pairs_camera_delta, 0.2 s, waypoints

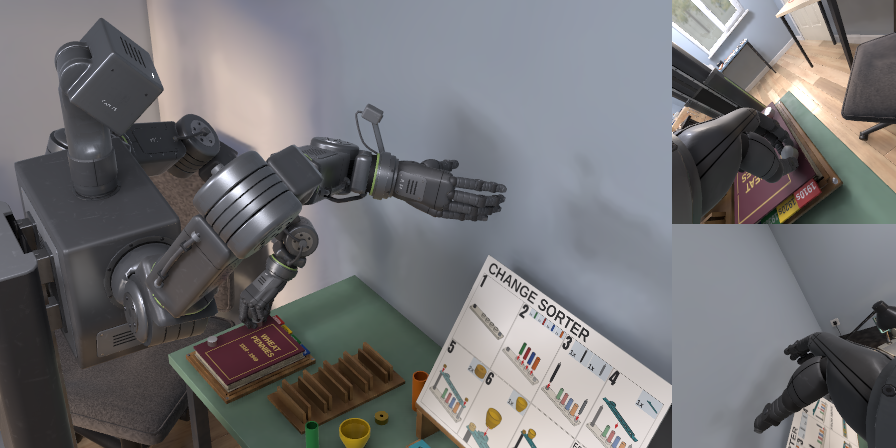R 192 -63 1545, 81 -8 58, 55 42 -72, 81, tips 13 -10 103, 18 89 104, 3 90 105, -11 90 102, -24 88 86. L -158 194 2264, 2 83 56, 85 -30 43, 11, tips 13 -28 103, 20 -53 104, 5 -51 104, -8 -36 47, -19 -35 42. Base. Camera 2208, -2 -83 -56

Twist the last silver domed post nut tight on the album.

R: position x=+0 y=+0 z=+0 rotation rx=+0.0 ry=+0.0 rz=+0.0 | L: position x=-1 y=-1 z=+1 rotation rx=+0.5 ry=+11.1 rz=+7.8 grip=-11 thumb thumb_x=+2 thumb_y=-23 thumb_z=-10 index index_x=-2 index_y=+11 index_z=-4 middle middle_x=+0 middle_y=+8 middle_z=-3 ring ring_x=+0 ring_y=+0 ring_z=+0 little little_x=+0 little_y=+0 little_z=+0 | base forward=+0 left=+0 turn_left=+0.0
